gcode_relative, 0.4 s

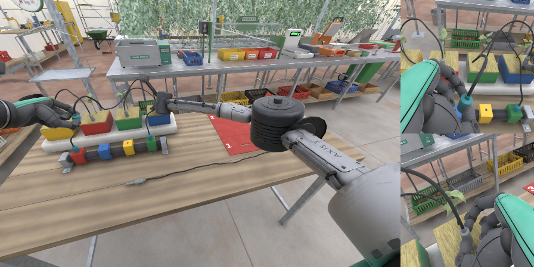R 759 -8 1001, 56 50 -66, 70 -71 5, 3, tips 18 34 106, 23 58 107, 6 46 63, -11 44 56, -22 42 51. L 557 201 1091, 17 -65 -74, -97 -24 -1, 5, tips 18 -33 106, 18 -60 108, 6 -45 62, -11 -43 55, -23 -42 50. Base. Head -16 35. Camera 120 -24 1350, 74 -23 -64, -28 -96 2

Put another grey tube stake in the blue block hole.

T1 G91 G1 X0.2 Y0.2 Z-3.9 A0.0 B0.0 C0.0 S0.0
T1 M100 (thumb) 1.2 8.5 -6.0
T1 M100 (index) 1.7 -6.5 -6.3
T2 G91 G1 X0.0 Y0.0 Z0.0 A0.0 B0.0 C0.0 S0.0
